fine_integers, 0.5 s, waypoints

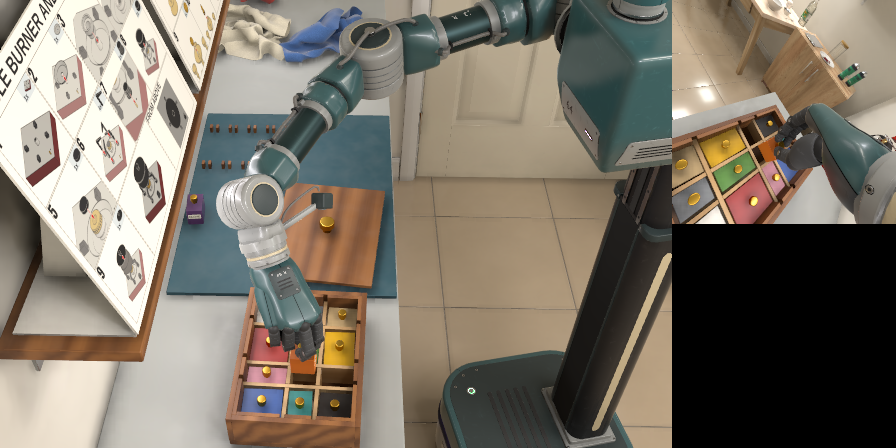R 569 204 131, -1 3 -100, -32 95 4, 5, tips 15 38 124, 23 57 125, 6 58 125, -10 40 61, -20 37 57. Base. Camera 647 894 1043, -13 -70 -70, -98 19 0
56851,20438,13147,5011,-30975,-551,485,1548,3754,12420,2330,5724,12508,622,5753,12509,-989,3967,6073,-2007,3717,5670,0,0,0

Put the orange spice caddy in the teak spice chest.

56883,20248,12524,5312,-31038,-637,0,1623,4701,12100,2235,5259,12342,608,5313,12327,-1011,4003,6058,-1935,3708,5701,4,3,0
